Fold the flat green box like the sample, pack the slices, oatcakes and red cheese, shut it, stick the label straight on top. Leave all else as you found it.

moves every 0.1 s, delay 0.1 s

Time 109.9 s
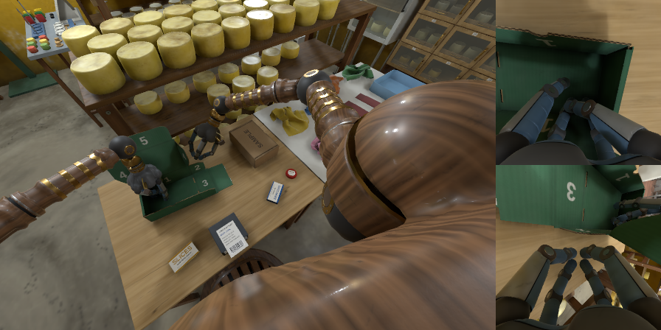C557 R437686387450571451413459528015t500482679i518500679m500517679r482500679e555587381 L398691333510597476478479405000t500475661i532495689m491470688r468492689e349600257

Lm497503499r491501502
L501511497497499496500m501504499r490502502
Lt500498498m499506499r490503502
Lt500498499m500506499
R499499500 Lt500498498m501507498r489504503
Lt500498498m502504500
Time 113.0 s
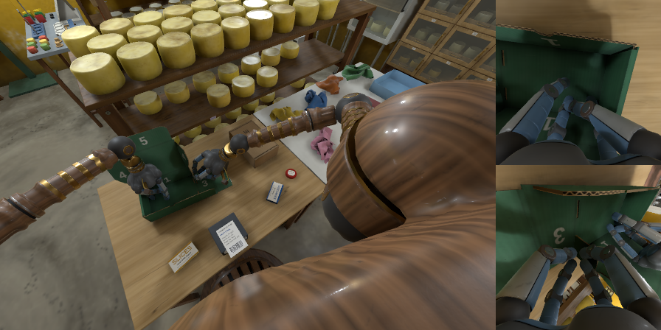C557 R441688361427568493435434538016t500482679i518499678m500517679r482500679e589601367 L398691334511597478478480404000t500476662i532495689m497470689r464502690e348600257

R495499494507503499500 Lt500499498m503495501r492497501
R495499493506503499500 Lt500499498m504494500r492497502
R493499492509505496500i501501501 Lm504493500
R489498487514507491500e479535487 Lm504495500r493498502
R484498486515510488500e460526501 Lt500499499m504496501r493498502
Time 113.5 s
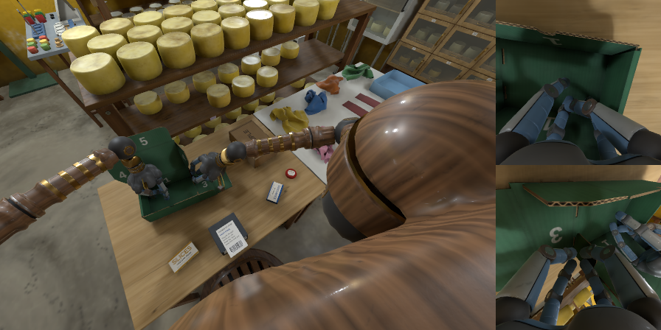C557 R439687359429570507435432533016t500482679i518499679m500517679r482500679e590618357 L398692334510597477478480404000t500476661i532495689m498470688r465498689e348600257

R479497488511514487500e444525505 Lm503498501r493499502
R476498491506517488500i499500500e437528500 Lt500498499m502499501r493499502
R473499494503518493500m502503501e442527494 Lt500499499m501501500r486499503
R473500498501515498500e454522491 Lt500498499m500501500r487499503
R477501502499508502500m502505502 Lt500499499m500503499r488498503
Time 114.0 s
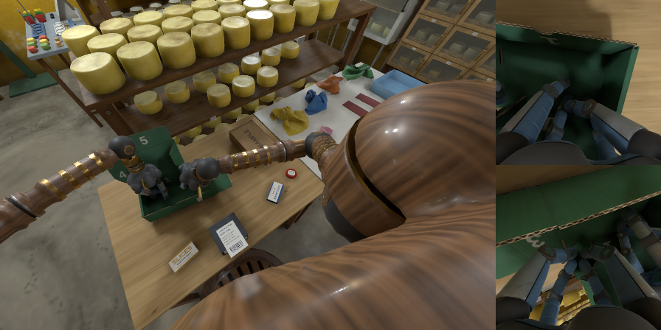C557 R429686355450579535432439541013t500482679i518500679m499515678r482500679e565633356 L398692334510597477478479405000t500475661i532495689m501470688r467497689e349600257

R485499504499503503500
R499495501499502501500m500506503 Lm499504499r490499503
R512489496498502498500m498506503 Lm499505499r491500502
R519483493497501496500 Lr492500502
R521478491496501495500m497505502 Lm498507498r489501502
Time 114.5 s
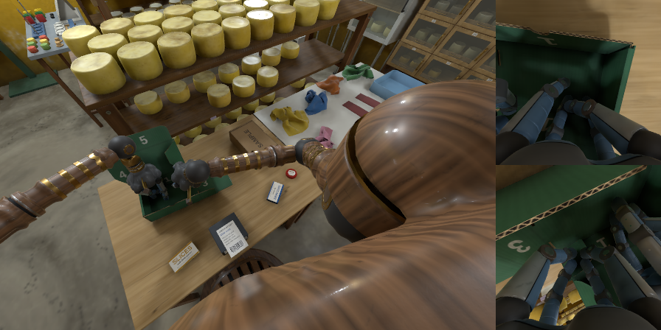C557 R427683355453580537436440549015t500482679i518500679m503517679r482500679e560636355 L397692334510597476478479405000t500475661i532495689m501470688r470495689e349600258

R520472489494502495500m497505502e500490509 Lm498508498
R519470488492504494500m498503501 Lm498509497
R522476486492506493500 Lt500499499m498507498
R528486483493508493500m500498499 Lm498506498r490502503
R536496478493510491500m501497498e501506495 Lt500499499m499499499
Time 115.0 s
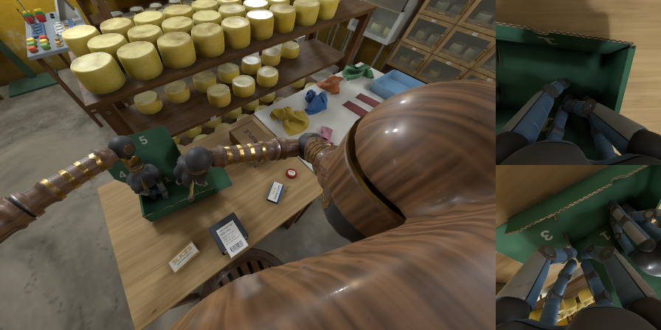C557 R437671349462587531435451558020t500482679i518500679m499521681r482500679e560633357 L397691334510597476479479405000t500476662i532495689m500472688r470495689e349600258

R540504473494511490500e501508493 Lm499497499r488502503
R539512470497512489500m501498499e498499501 Lm499496500
R535517471499512490500e493485514 Lt500499499m499494501r483503503
R528521476500510493500m500499500e494478519 Lm499496501
R522525481501507496500e498482515 Lm499494501r483504503
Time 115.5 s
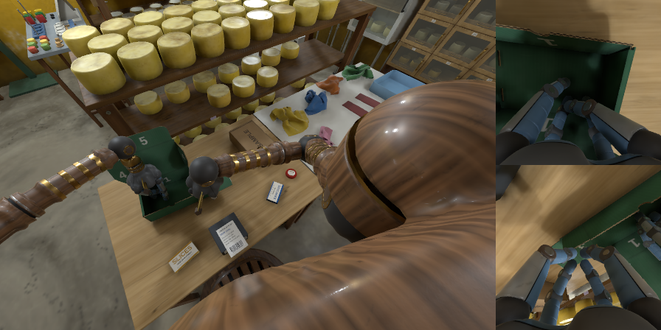C557 R458674335482594530443465575017t500482679i518500679m500518679r482500679e561633357 L397691334510597477479479405000t500475661i532495689m500469687r470494690e349600258

R516528487501504500500e508493505 Lt500499500m499498501r483505503
R511528492501503504500e516501497 Lt500498499m499497502r482505503
R507520496501502504500e516502495 Lt500498499m499500501r481505503
R504511499501500503500 Lr482505503
R501505499 Lt500499499m499501501r481505502
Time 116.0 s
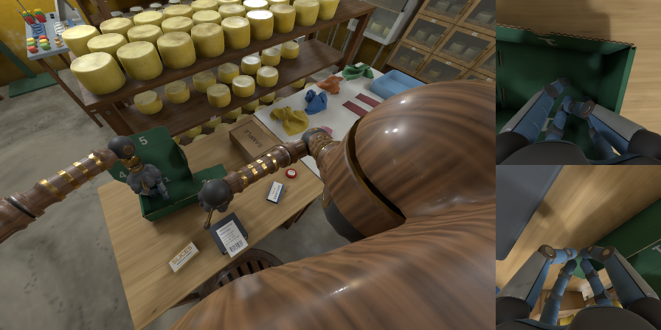C557 R465687329483592534451462578016t500482679i518500679m500518679r482500679e565629359 L397691334510597477479480404000t500474661i532495689m499469688r470495690e348600257

Lr484505502
Lt500499499m499500501
Lm499501501r487505502
R499501502500501502500 Lt500499499m499500501r488505502
R496506507501502508500 Lm499497500
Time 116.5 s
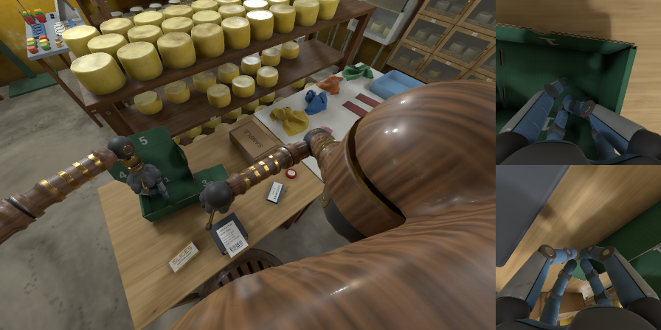C557 R466689329482592534451461578016t500482679i518500679m500518679r482500679e567629359 L398692334511597477479480404000t500476662i532495689m499471689r468497689e349600257

R493509512502503513500 Lt500498498m500497499
R491508517500502515500 Lt500498498m500495499r489503502
R489503520495501514500 Lm500498499r489502502
R486497525489499513500e533482500 Lm500497500
R483493527485497511500e526475507 Lm500499500r489502502
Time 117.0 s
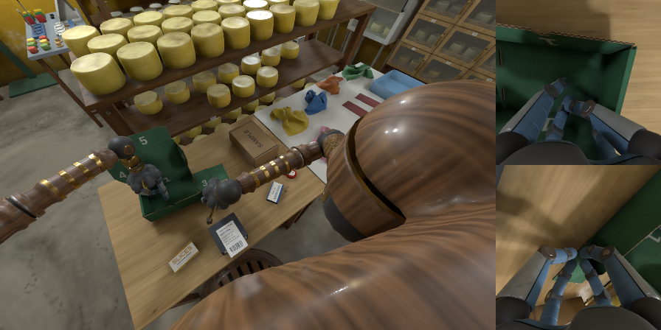C557 R461692337464587534464453580015t500482679i518500679m500517678r482500679e580627356 L397692334510597477478479405000t500475662i532495689m499469688r467498689e348600257

R481490524483496506500e512473514 L501511496m500502500
R478487518483495503500i501501500e496474519 Lt500499500r488502503
R473486508485494500500i502502500e479477523 Lm500505499
R469487498488493496500i503502500e463480526 Lm500506498
R466489488492491492500e446481527 Lm499507497r488501503
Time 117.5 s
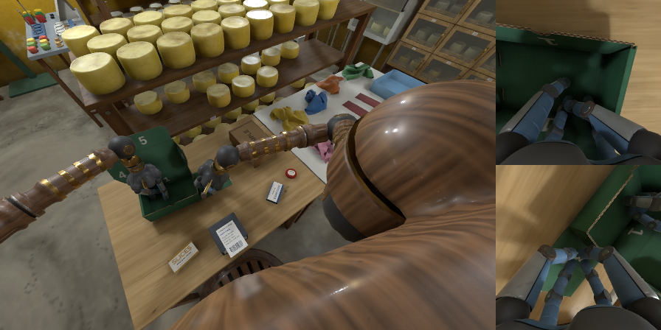C557 R450687346455589506461474588016t500482679i515499678m500517679r482500679e582614364 L397691334510597477479479405000t500475662i532495689m499470688r468498689e348600257

R466491482496489489500i504501501e436480526 Lt500501500m499508497r487500503
R470493480498487486500i504500502 Lm499508497r486500503
R476496479498487485500 Lm499509498r484500503
R484499479498488489500t500498501i500499501 Lt500499499m499510497r485500502
R493499485500490494500i498499500 Lt500499499m499511497r481500503
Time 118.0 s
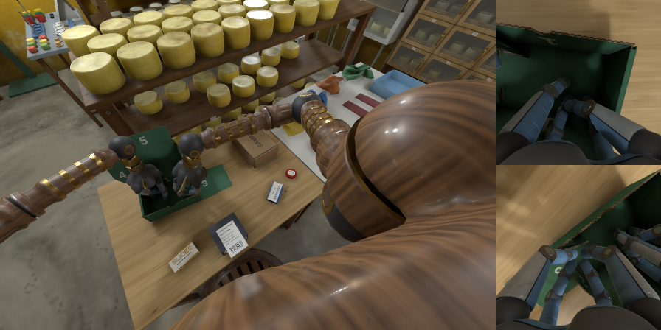C557 R434683337477597489440494579014t500484678i520501679m500517679r482500679e549603376 L398691334510597477478479405000t500476662i532495689m499472687r469498690e349600258

R503496499502494499500 Lm499512496r484499503
R509492510503497502500t500496502 Lm499513496
R512487516505497503500 Lt500499498m500506498
R512482516507496503500t500497501e515481506 Lm500498500r480499503
R511477512509495501500 Lm500496500r481499503
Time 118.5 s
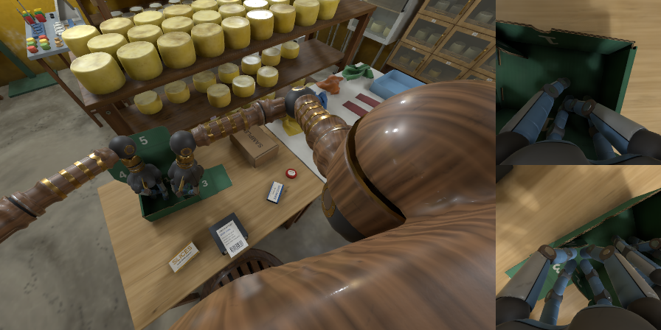C557 R436679338480598491430493571016t500482679i518500679m500517679r482500679e547598378 L398691334510597476479479405000t500477663i532495689m499473687r470497690e349600258

R512477510509493497500t500501500 Lm500495501
R519484509508492494500 Lt500498498m500495501r479499502
R527494512507491491500t500502499 Lt500499499m500495501r480499502
R533505517507490488500e500477505 Lt500498499r481499502
R536513522507490485500e497477505 Lm500496502
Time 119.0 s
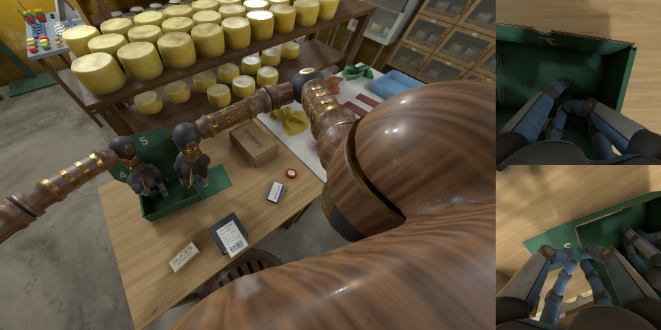C557 R446670345487599504420487559016t500482679i518500679m500517679r482500679e550585382 L398692334510597476478479405000t500475661i532495689m499469687r469497690e349600258

R539521527506490482500e493483503 Lt500498499m500498502
R539525531505491481500e491488502 Lt500498499m500497502
R537526532504492481500e489490502 Lm500497501r480498502
R535525530503493482500 Lt500498498m500499501r480497501
R528521525502495484500 Lt500499499m500498501
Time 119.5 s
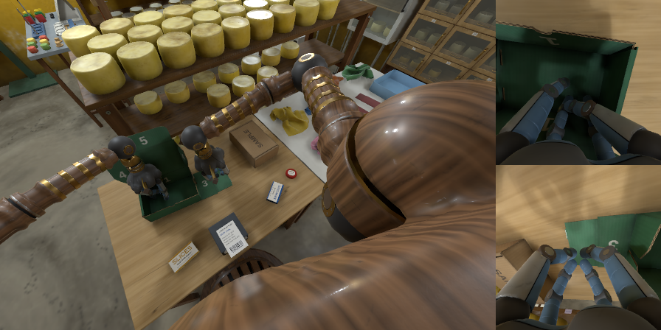C557 R468681361517598514410509543015t500482679i518500679m500517679r482500679e548576384 L398691334511597477479479405000t500475662i532495689m499470688r469498690e349600257

R521516518502497488500 Lt500499499r479497501
R514511512501498492500 Lr480497501
R508506506501498495500 Lt500499498r484496501
R503502502 Lm502498500
Lm504499500r487495502
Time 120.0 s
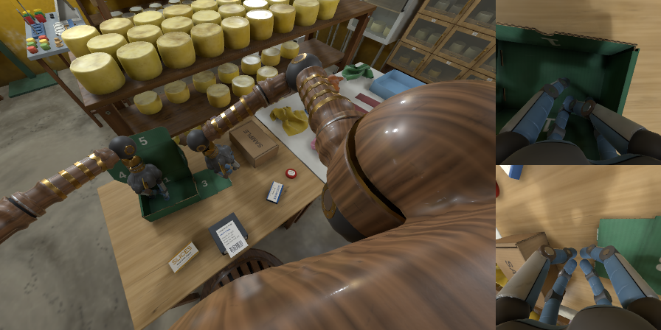C557 R480689370535592518411526537015t500482679i518500679m500517679r482500679e544576384 L398691334510597477479479405000t500476662i532495689m496471688r463498688e349600258

R499500499 Lr488495502
Lm505498501
Lm505499500r488494503
Lm505500500r489494503
R499500499 Lm505501500
